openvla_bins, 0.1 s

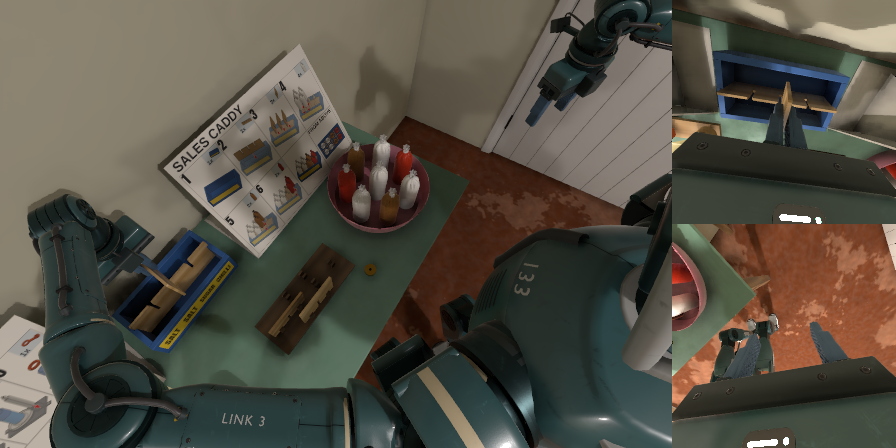R 436 -232 684, 4 44 90, 87 -46 18, 70. L -376 86 661, 6 44 90, 58 -75 32, 4. Base. Camera 762, -5 -44 -89

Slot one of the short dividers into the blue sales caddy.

128 128 128 128 128 128 162 128 128 128 128 128 127 0 128 128 128
